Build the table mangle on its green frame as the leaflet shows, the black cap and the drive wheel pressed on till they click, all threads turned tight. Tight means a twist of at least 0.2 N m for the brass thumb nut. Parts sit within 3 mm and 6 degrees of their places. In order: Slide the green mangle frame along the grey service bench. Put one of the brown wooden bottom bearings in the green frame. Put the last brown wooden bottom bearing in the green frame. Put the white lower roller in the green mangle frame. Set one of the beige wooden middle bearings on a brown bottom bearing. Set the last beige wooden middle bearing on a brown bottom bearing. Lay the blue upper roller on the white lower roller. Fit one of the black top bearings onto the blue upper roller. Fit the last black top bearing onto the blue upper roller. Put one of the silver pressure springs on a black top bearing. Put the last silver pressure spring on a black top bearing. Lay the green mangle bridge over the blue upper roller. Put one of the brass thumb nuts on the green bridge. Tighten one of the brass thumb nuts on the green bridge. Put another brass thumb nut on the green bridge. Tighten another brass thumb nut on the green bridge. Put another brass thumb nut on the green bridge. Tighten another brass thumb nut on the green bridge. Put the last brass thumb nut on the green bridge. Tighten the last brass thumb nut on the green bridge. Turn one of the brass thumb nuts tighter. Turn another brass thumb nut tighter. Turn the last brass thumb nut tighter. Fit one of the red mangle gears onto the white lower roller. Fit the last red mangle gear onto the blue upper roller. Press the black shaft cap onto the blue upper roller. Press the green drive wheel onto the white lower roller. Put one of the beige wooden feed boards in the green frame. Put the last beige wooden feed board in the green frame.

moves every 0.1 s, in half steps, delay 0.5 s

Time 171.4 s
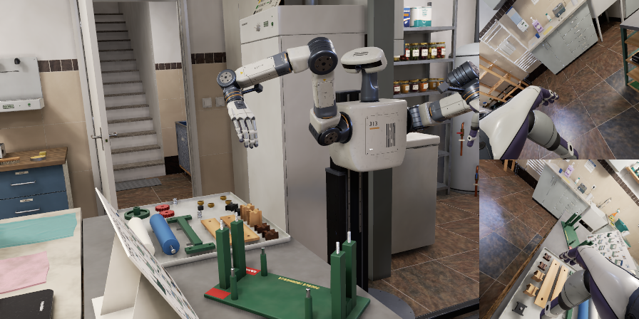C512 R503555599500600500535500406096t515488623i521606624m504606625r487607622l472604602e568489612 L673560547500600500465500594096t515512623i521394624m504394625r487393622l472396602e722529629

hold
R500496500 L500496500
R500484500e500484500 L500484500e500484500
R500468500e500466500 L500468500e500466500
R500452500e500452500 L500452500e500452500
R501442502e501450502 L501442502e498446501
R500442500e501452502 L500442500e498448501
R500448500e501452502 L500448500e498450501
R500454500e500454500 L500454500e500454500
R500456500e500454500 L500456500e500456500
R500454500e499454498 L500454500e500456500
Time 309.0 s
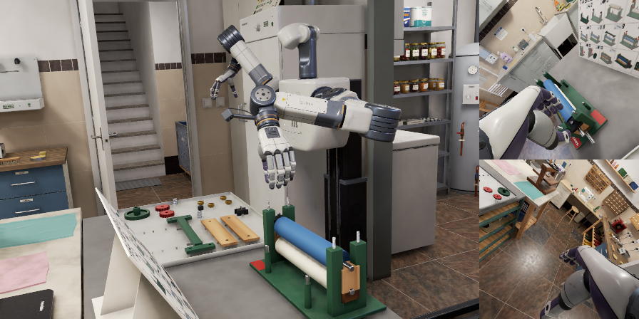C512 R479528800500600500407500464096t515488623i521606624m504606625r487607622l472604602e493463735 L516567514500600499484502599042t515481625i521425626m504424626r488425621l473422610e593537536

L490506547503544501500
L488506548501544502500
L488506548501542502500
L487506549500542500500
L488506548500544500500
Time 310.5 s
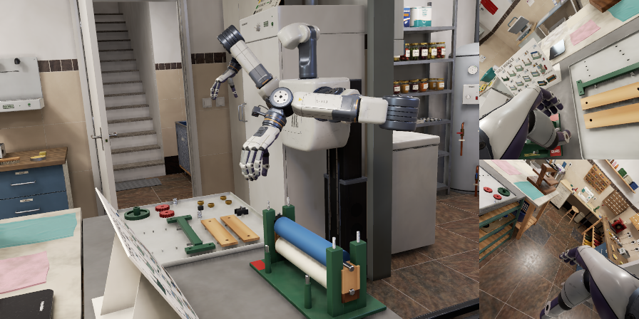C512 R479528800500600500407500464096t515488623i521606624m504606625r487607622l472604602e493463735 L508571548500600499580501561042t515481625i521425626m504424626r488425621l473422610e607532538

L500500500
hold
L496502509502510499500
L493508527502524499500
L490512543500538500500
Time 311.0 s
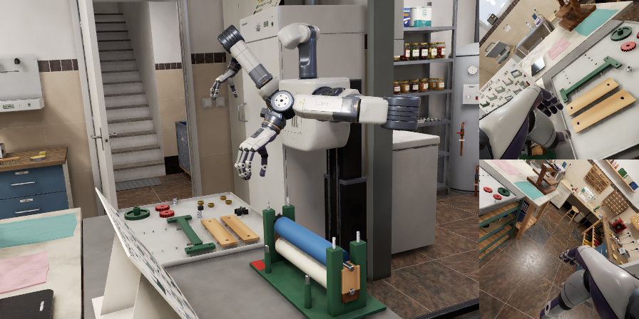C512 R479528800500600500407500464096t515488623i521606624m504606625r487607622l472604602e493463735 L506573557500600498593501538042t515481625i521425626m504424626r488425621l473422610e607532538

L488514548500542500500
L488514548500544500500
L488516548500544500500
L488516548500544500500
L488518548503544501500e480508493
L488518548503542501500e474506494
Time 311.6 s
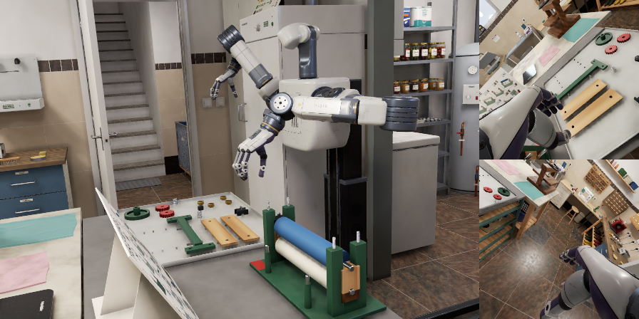C512 R479528800500600500407500464096t515488623i521606624m504606625r487607622l472604602e493463735 L505574562500600499598500521042t515481625i521425626m504424626r488425621l473422610e606532538

L488518548500542500500
L488518548500544500500
L488518548500544500500
L488520548502544499500
L488522548500542500500
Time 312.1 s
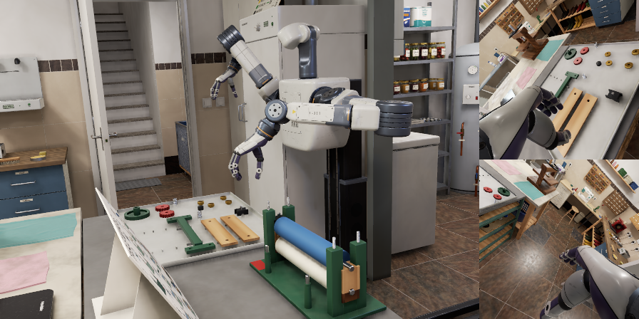C512 R479528800500600500407500464096t515488623i521606624m504606625r487607622l472604602e493463735 L502578574500600500599500485042t515481625i521425626m504424626r488425621l473422610e602535537

L488522548500542500500
L488522548500542500500
L488522548500544500500
L487524549500544500500
L487524549500544500500
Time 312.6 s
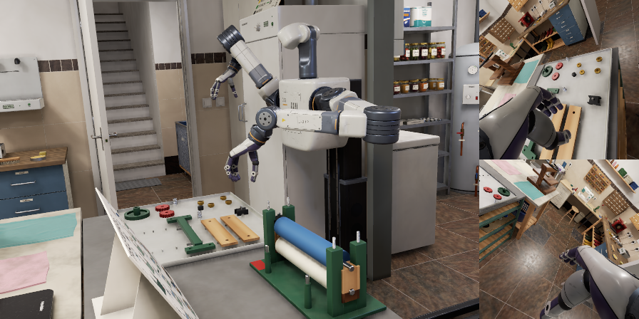C512 R479528800500600500407500464096t515488623i521606624m504606625r487607622l472604602e493463735 L499583586500600500587500451042t515481625i521425626m504424626r488425621l473422610e594539536

L488524548502542499500
L488530548502544499500
L488540548500542500500
L491552540500534500500
L494562522500520500500
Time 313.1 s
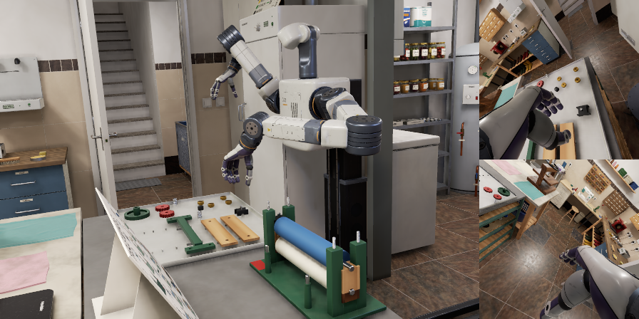C512 R479528800500600500407500464096t515488623i521606624m504606625r487607622l472604602e493463735 L496588597500600499564500423042t515481625i521425626m504424626r488425621l473422610e581545536

L500556507
hold
L502508499
hold
hold
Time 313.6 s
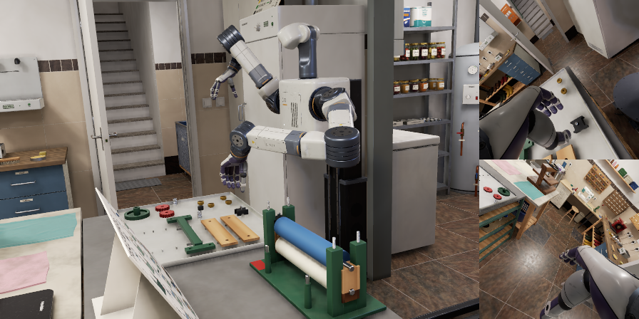C512 R479528800500600500407500464096t515488623i521606624m504606625r487607622l472604602e493463735 L494597608500600500536500407042t515481625i521425626m504424626r488425621l473422610e568553539

L509520504
L517542506
L517552506
L511546503500502500500e506510503
L504542502e502510503
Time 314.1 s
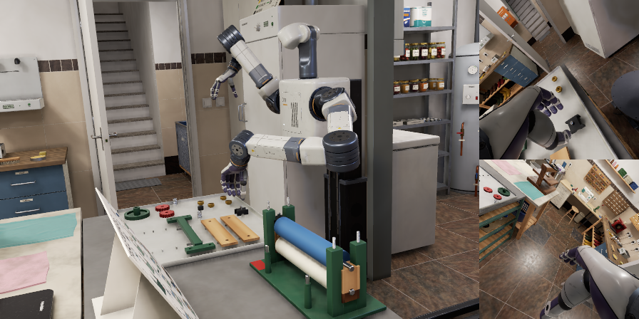C512 R479528800500600500407500464096t515488623i521606624m504606625r487607622l472604602e493463735 L494603608500600500535500406042t515481625i521425626m504424626r488425621l473422610e567556540

L501540502e500512504
L500526500e499508503
hold
hold
L500500500
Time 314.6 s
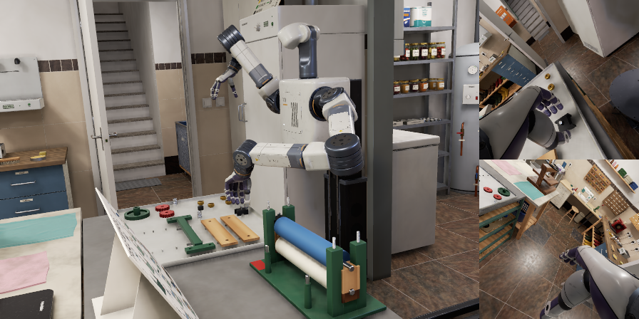C512 R480528800500600500407500464096t515488623i521606624m504606625r487607622l472604602e493463735 L497612609500600500534500406042t515481625i521425626m504424626r488425621l473422610e569559540

hold
hold
Lt500494500i500507500m500506500r500504500l500503500
hold
Lt500494500i500507500m500506500r500504500l500503500
Lt500495500i500507500m500506500r500504500l500503500
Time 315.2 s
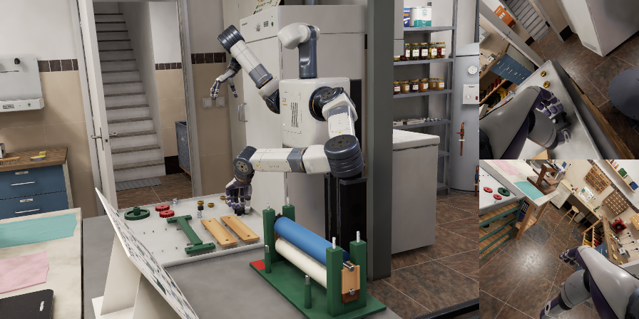C512 R479528800500600500407500464096t515488623i521606624m504606625r487607622l472604602e493463735 L497617609500600500534500406042t515481625i521425626m504424626r488425621l473422610e569560541

Lt500495500i500507500m500506500r500504500l500504500
Lt500499500i500502500m500506500r500504500
Lt501494498i499504498m500501499r500509500l500509500
L500500500t501485496i499508497m501502498l500510500
Lt502476493i499512496m501504498
Lt501475492i500514496m501505498r500502499
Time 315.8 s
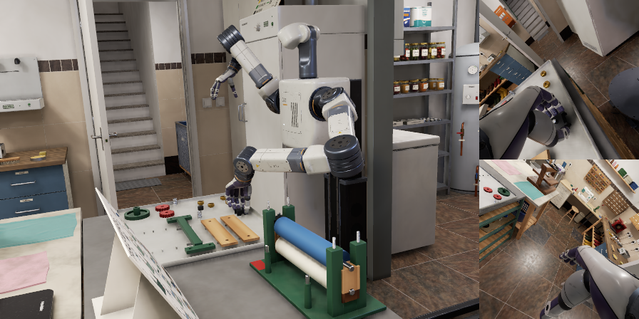C512 R479528800500600500407500464096t515488623i521606624m504606625r487607622l472604602e493463735 L497617609500600500534500406028t515475625i521433626m504432626r488429621l473426610e569560541

Lr500503499
hold
hold
hold
L501462495500496500500
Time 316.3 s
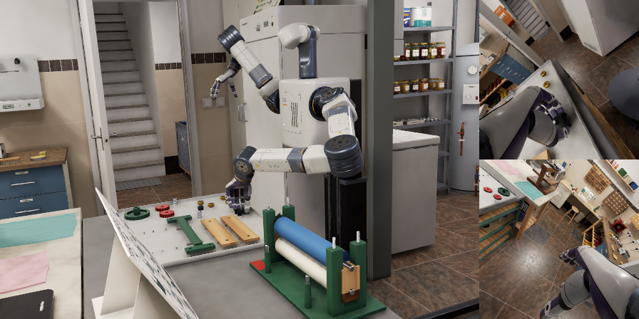C512 R479528800500600500407500464096t515488623i521606624m504606625r487607622l472604602e493463735 L497617609500600500534500406024t516474624i521435625m504435625r488437622l473437610e569560541

L504426486500492500500
L510412465500480500500
L518426443500468500500
L524440426500460500500
L524446422500458500500
L524448422500458500500t500477493r501505498
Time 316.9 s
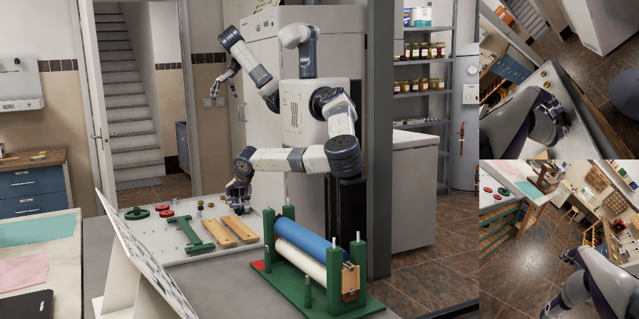C512 R479528800500600500407500464096t515488623i521606624m504606625r487607622l472604602e493463735 L497615609500600500534500406023t516473624i522434626m505435625r487436622l473438610e570559541

L522450423500458500500
L523452424500458500500
L522454423500458500500
L522456423499458498500
L522458423500458500500
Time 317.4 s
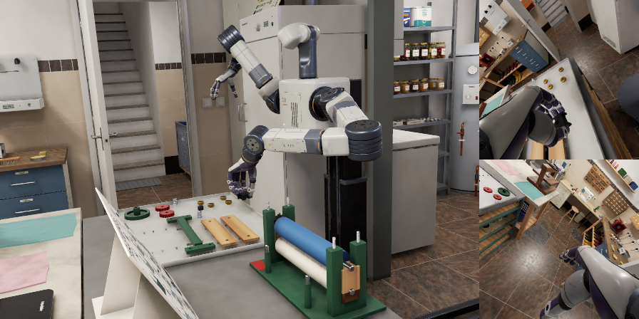C512 R479528800500600500407500464096t515488623i521606624m504606625r487607622l472604602e493463735 L500599598500600500554500416023t516473624i522434626m505435625r487436622l473438610e584548536

L523460424500458500500
L522462423500458500500
L522464423500458500500
L522466423500458500500
L522466423500458500500t499477493m499504499r500504499
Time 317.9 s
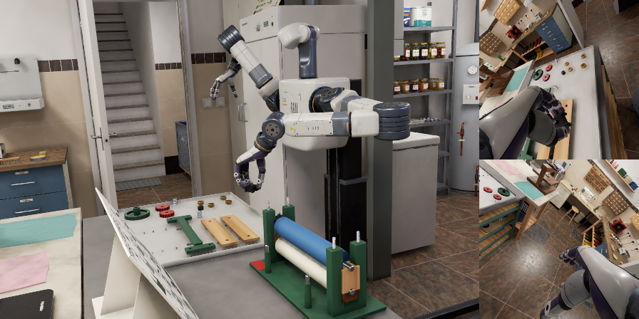C512 R479528800500600500407500464096t515488623i521606624m504606625r487607622l472604602e493463735 L506586577500600500582500442023t516473625i522435626m505435625r488436621l473438610e602536537

L522468423499458498500
L523470424499458498500e532486516
L522470423500458500500
L522472423498458501500
L524474422500458500500
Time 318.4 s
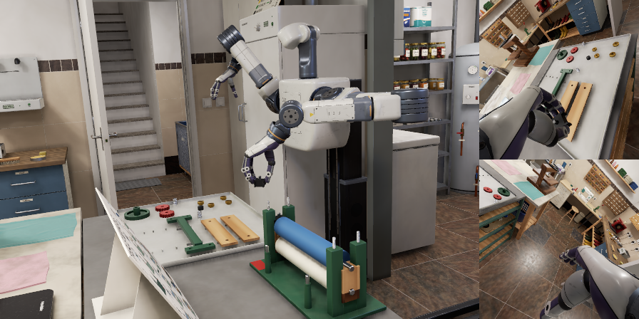C512 R479528800500600500407500464096t515488623i521606624m504606625r487607622l472604602e493463735 L511577559500600500597500474023t516473625i522435626m505435625r488436621l473438610e616527542

L525478423499458498500
L522480423500458500500
L522480423497458499500
L522480423498458501500
L523482424500458500500
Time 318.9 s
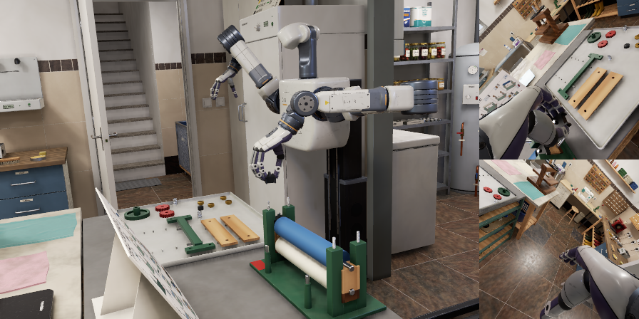C512 R479528800500600500407500464096t515488623i521606624m504606625r487607622l472604602e493463735 L517569540500600500600500509024t515473625i522435626m503435625r488436622l473438610e623523546

L523486424500458500500
L522486423500458500500
L522488423499456498500
L522490423499458498500e484516488
L522492423497458499500
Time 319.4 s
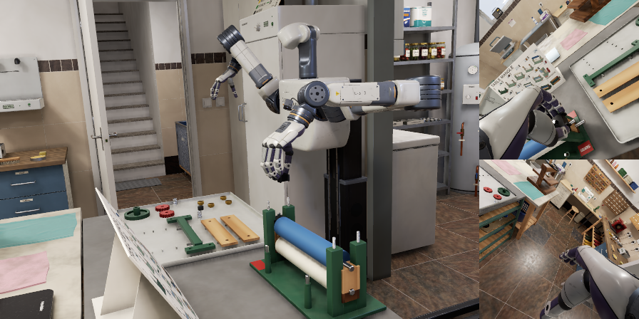C512 R479528800500600500407500464096t515488623i521606624m504606625r487607622l472604602e493463735 L522564522500600500590500543024t515473625i522435626m503435625r488436622l473438610e626520547

L522494423498458501500
L525496423500458500500t499477492r501505498
L523498424500458500500
L523498424499458498500
L522500423499458498500
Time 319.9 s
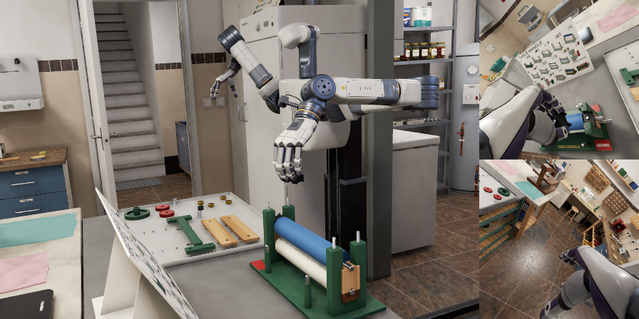C512 R479528800500600500407500464096t515488623i521606624m504606625r487607622l472604602e493463735 L528561503500600500570500572024t515473625i522435626m503435625r488436622l473438610e624521546

L522500423497458499500
L522504423498458501500
L522504423498458501500
L522508423499458498500
L522508423499458498500
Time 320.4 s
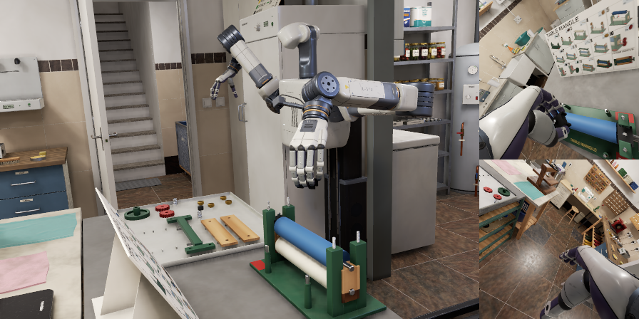C512 R479528800500600500407500464096t515488623i521606624m504606625r487607622l472604602e493462735 L533560485500600500541500591023t515473624i522435626m503435625r488436622l473438610e618525543

L521510424499458498500
L521512424498458501500
L522520425497458499500
L521528428499460498500
L513544451499472498500
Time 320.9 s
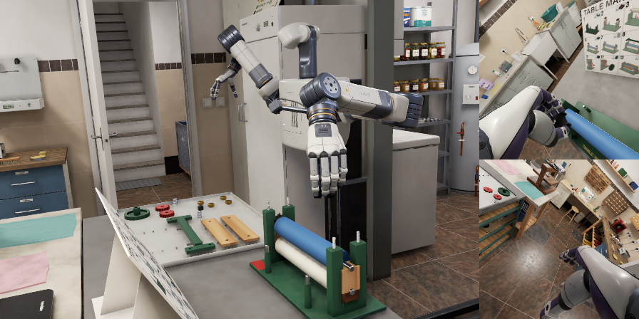C512 R480528800500600500407500464096t515488623i521606624m504606625r487607622l472604602e493462735 L539561466500600500507500600023t515473624i522435626m503435625r488436622l473438610e607531538

L505554476
L503540494
L502518499
hold
hold
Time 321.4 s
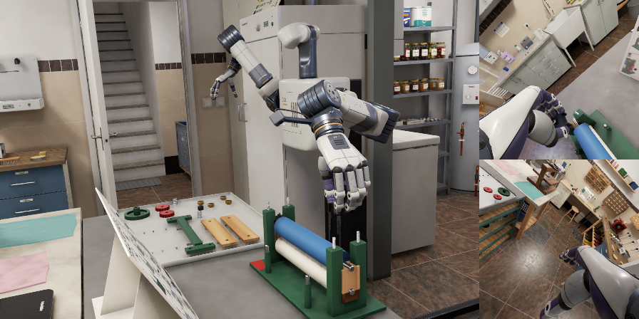C512 R479528800500600500407500464096t515488623i521606624m504606625r487607622l472604602e493462735 L544564449500600500476500597023t515473624i522435626m503435625r488436622l473438610e588537535

hold
hold
L500500500500498500500t501477493i499513496m501504499r500505498
L501502497500494500500
L500504496502492499500
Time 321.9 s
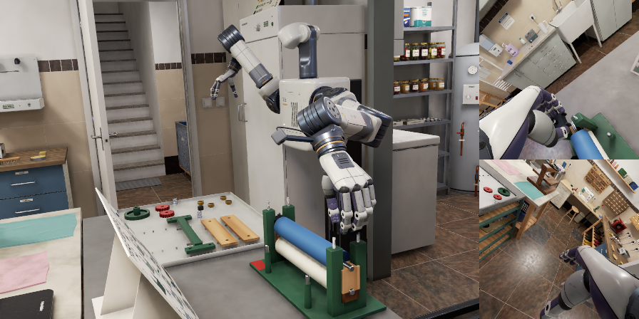C512 R480528800500600500407500464096t515488623i521606624m504606625r487607622l472604602e493462735 L545573445500600500467500594023t515473624i522435626m503435625r488435622l473438610e585539535

L500508496
L499510498
L500512500499498498500
L501512502
L500512500
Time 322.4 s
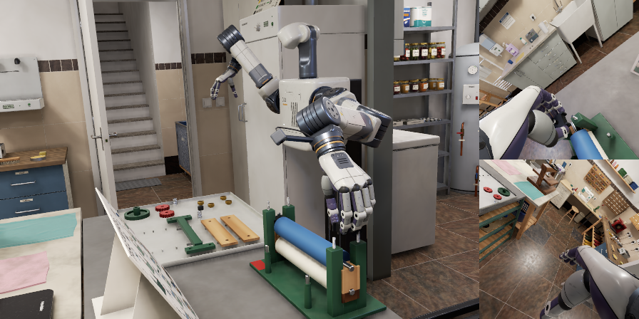C512 R480528800500600500407500464096t515488623i521606624m504606625r487607622l472604602e493462735 L545573445500600500466500594024t515473624i521435626m504434625r488436621l473438610e584539535

L500512500
L500514500
L500514500
L500512500
L500512500
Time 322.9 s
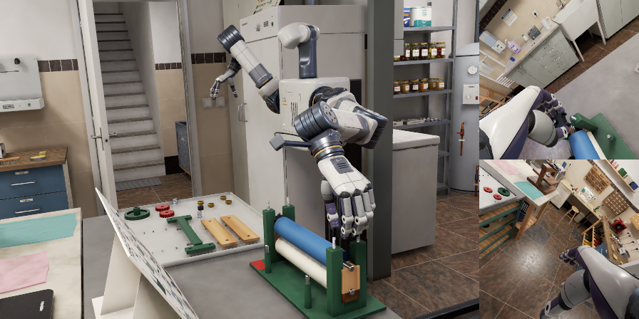C512 R479528800500600500407500464096t515488623i521606624m504606625r487607622l472604602e493462735 L545575444501600500463500593023t515473624i521435626m504435625r488436621l473438610e582540535

L500514500
L500514500
L500512500
L500512500
L500512500
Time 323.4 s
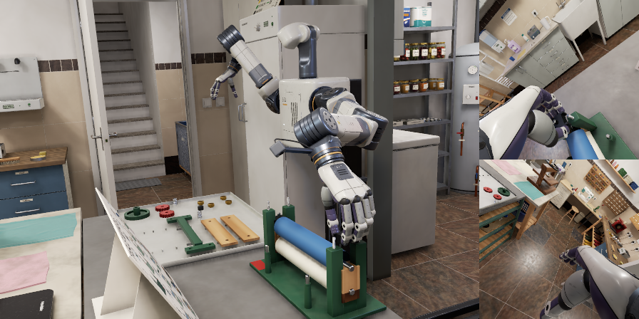C512 R479528800500600500407500464096t515488623i521606624m504606625r487607622l472604602e493462735 L545578444501600500463500593023t515473624i521435626m504435625r488436621l473438610e583541535

L500510500
hold
hold
hold
L500510500
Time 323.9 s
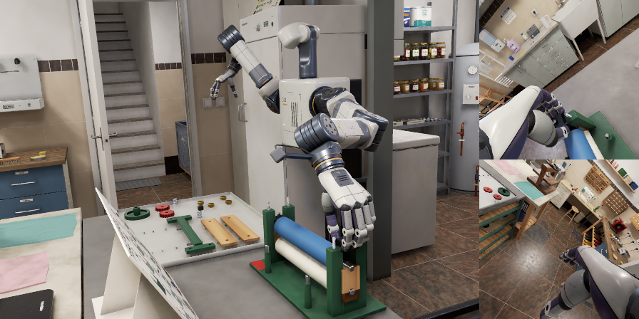C512 R479528800500600500407500464096t515488623i521606624m504606625r487607622l472604602e493462735 L545581444501600500463500593024t515473624i521435626m504435625r488436621l473438610e583542536

L500520500
L500520500
hold
hold
hold
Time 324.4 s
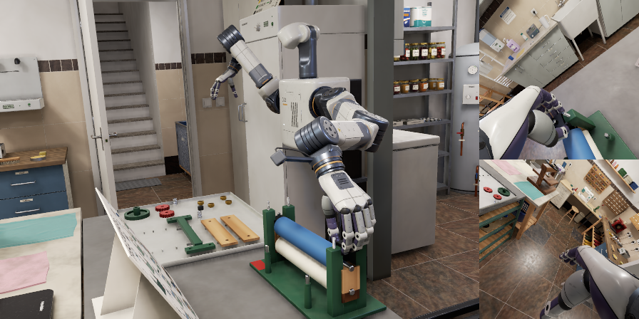C512 R479528800500600500407500464096t515488623i521606624m504606625r487607622l472604602e493462735 L545583444501600500463500593024t515473624i521435626m504435625r488436621l473438610e583542536

Lt500483495i500510497m500503499r500504498
Lt500494499i500503499m500501500r500501499
Lt500501500i500499500m500499500r500499500l500499500
Lt500503500i500497500m500497500r500497500l500496500
Lt500505500i500495500m500495500r500495500l500494500
Lt500508500i500491500m500491500r500491500l500489500
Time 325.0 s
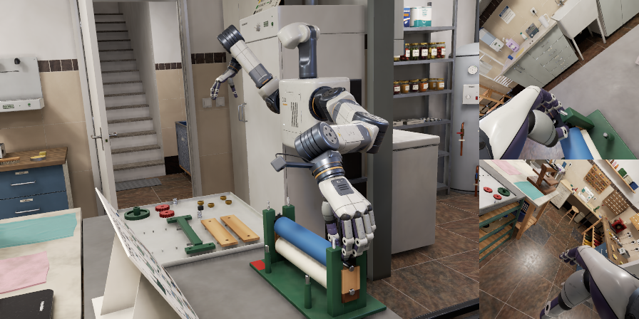C512 R479528800500600500407500464096t515488623i521606624m504606625r487607622l472604602e493462735 L545586444501600500463500593024t515473624i521435626m504435625r488436621l473438610e584543536

Lt500505500i500493500m500494500l500490500
Lt500502500i500496500l500491500
hold
Li500501500
L500496500
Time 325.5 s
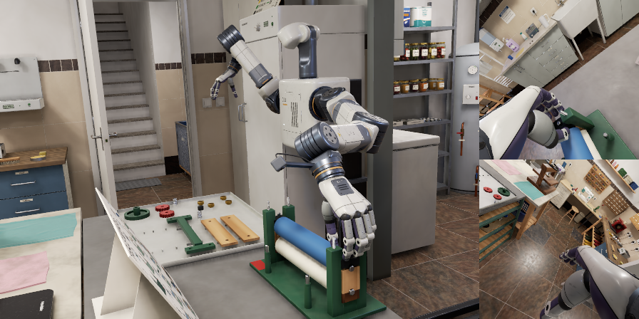C512 R479528800500600500407500464096t515488623i521606624m504606625r487607622l472604602e493462735 L545586444501600500463500593032t515478625i521431626m504431625r488431621l473434610e584543536

L500472500
L500446500
L500434500
L500442500
L500466500
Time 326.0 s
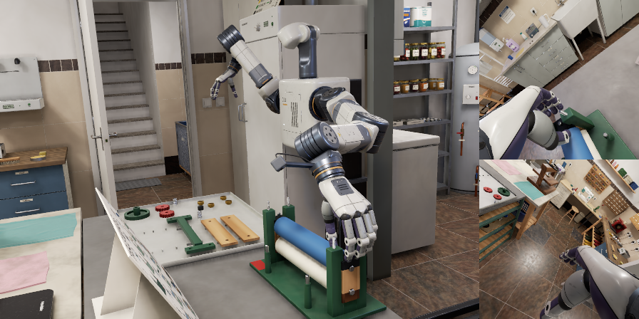C512 R479528800500600500407500464096t515488623i521606624m504606625r487607622l472604602e493462735 L545586444501600500463500593041t515481625i521425626m504426625r488425621l473423610e584543536

hold
hold
hold
hold
hold
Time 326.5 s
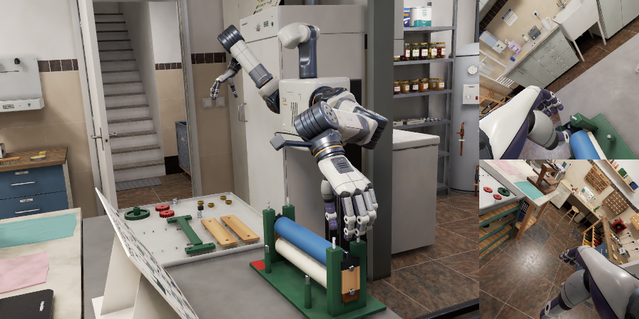C512 R479528800500600500407500464096t515488623i521606624m504606625r487607622l472604602e493462735 L545574444501600500463500593040t515481625i521426626m504426625r488425621l473423610e582540535

Lt500503501i499495501m500504498r500501500
Lt500512501i498485501m500517487r500513495l500504499
Lt500523500i495476500m501529467r501531476l504526490
Lt500526498i495475497m502525458r502533456l506537471
Lt500520497i496483496m502513464r501519457l505530456
Lr500505471l501513462
Lm500500492r501500487l501502481
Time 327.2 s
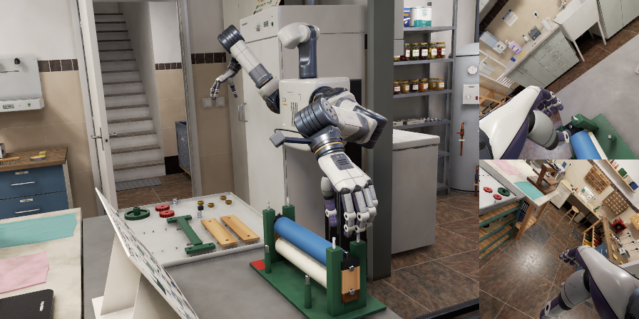C512 R479528800500600500407500464096t515488623i521606624m504606625r487607622l472604602e493462735 L545573444501600500463500593041t515482625i521425626m504426625r488425621l473423610e582540535

hold
Ll501500498
Lr500500498
hold
Ll500500499
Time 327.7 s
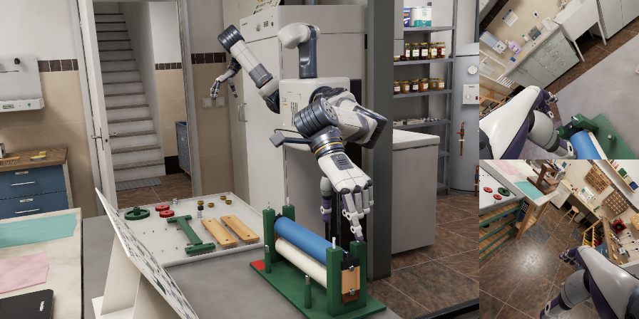C512 R479528800500600500407500464096t515488623i521606624m504606625r487607622l472604602e493462735 L545573444501600500463500593068t515511623i515398625m506457577r489460572l478462567e582540535

Ll500499499
L498500501t500496501i500502500
L484494525500504500500t500483501i500511500e525494499
L467488558500506500500
L449484596500510500500t500486500i500507499
L436482622501512502500t500487500i500509499
L428482636503514501500t500485500i500512500
L426486640503514501500t500486500i500512500
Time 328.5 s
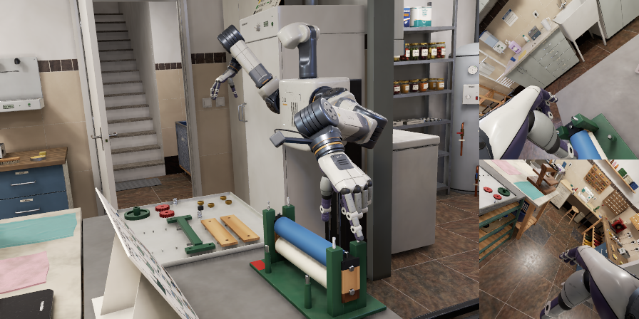C512 R479528800500600500407500464096t515488623i521606624m504606625r487607622l472604602e493462735 L545573444501600500463500593069t515511623i515399625m506456574r490460566l479461560e582540535

L424490641503514501500t500489500i500512500
L424492641503514501500t500502500i500501500
L422496642502514499500t501496499i501508499m500500499r500499499l500500499
L424500641502514499500t500498500i499505500m501500500r500499500e457516497
L424504641503514501500t500497500i499504500e448518498
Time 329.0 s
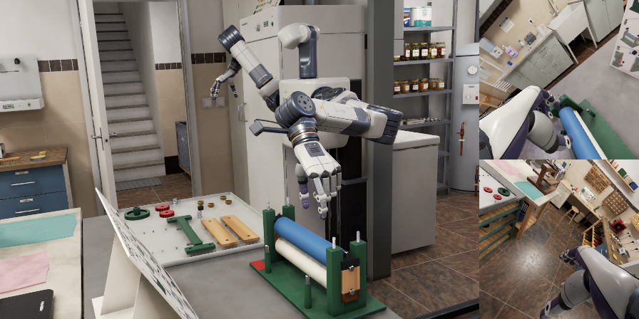C512 R480528800500600500407500464096t515488623i521606624m504606625r487607622l472604602e493463735 L533570466501600499470501596036t515487624i515417625m506456574r490460566l479461560e594538536

L422506642503514501500t500498501i499502501m500500501r500500501l501500500e431526500
L421510640503514501500t500493499i501508499m500500499r500500499e424508500
L421514640503514501500t500500501i500502500m499500500r500501500e421476499
L423518639500514500500t499500500e419456500
L426520640500514500500t500502500m500500501r500500501e406458508
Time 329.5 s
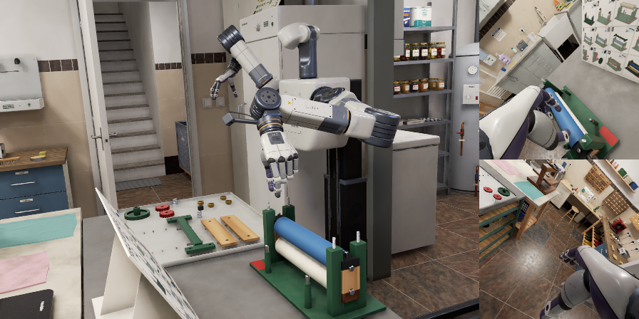C512 R480528800500600500407500464096t515488623i521606624m504606625r487607622l472604602e493463735 L517568496501600499481501598023t515479624i516427625m506456574r490460565l478461560e591541536

L426524640502514499500e396464516
L426526637503514501500e392474525
L425532635503514501500e385474533
Re504500500 L425536638503514501500e381464545
L427540634500512500500e381452557
